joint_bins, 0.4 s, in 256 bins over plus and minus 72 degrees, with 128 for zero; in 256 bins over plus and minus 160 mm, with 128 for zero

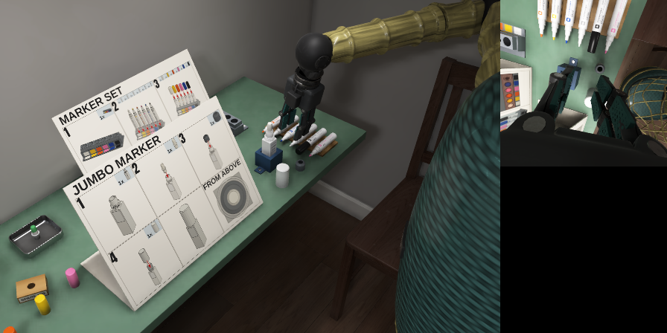R joints 147 95 26 134 -108 -84 -23, 500 -467 142, 16 -7 -98, -90 41 -18, 39. Torso joints 690. Camera 249 576 933, 25 -71 -66, -94 -34 0

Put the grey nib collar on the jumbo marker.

125 127 123 124 133 131 198 97 128
